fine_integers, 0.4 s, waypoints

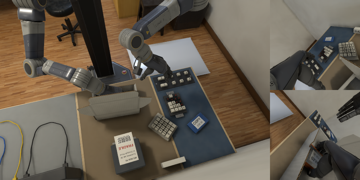R 474 40 18, 25 1 -97, 8 100 3, 70, tips 14 6 124, 21 91 125, 4 91 125, -13 91 122, -28 87 109. L 468 228 155, 2 -4 -100, -30 -95 4, 96, tips 15 11 123, 21 -105 125, 4 -105 125, -13 -105 122, -28 -103 103. Base. Camera 812 35 768, -45 13 -88, 26 97 2
47378,4015,1836,1196,28886,238,7037,1406,551,12443,2129,9055,12508,415,9121,12512,-1308,9135,12151,-2757,8670,10895,46786,22760,15454,30653,-4665,333,9600,1512,1090,12343,2108,-10454,12462,398,-10523,12527,-1251,-10504,12164,-2805,-10307,10294,0,0,0

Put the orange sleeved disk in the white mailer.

47425,3989,1849,1133,28862,254,7733,1408,130,12440,2129,9508,12498,395,9552,12514,-1307,9552,12151,-2757,8920,10895,53978,27085,15545,30988,-8059,-1589,7642,1524,-232,12484,2100,-9252,12564,400,-9219,12531,-1252,-9310,12163,-2718,-9409,10745,-29,-17,0
